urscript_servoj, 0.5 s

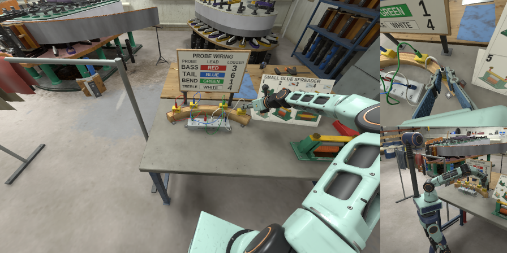R joints 34 64 49 80 -14 21 -50, 757 83 132, 51 48 -71, 70 -72 1, 15. Torso joints 437. Base. Camera -9 163 711, 63 24 -74, 35 -94 0
servoj([0.5863, 1.1196, 0.8532, 1.3900, -0.2442, 0.3646, -0.8684])
rq_move(228)
set_torso([0.437])
set_base([0.000, 0.000, 0.0000])

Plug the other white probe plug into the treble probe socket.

servoj([0.5896, 1.1275, 0.8573, 1.3873, -0.2414, 0.3743, -0.8701])
rq_move(255)
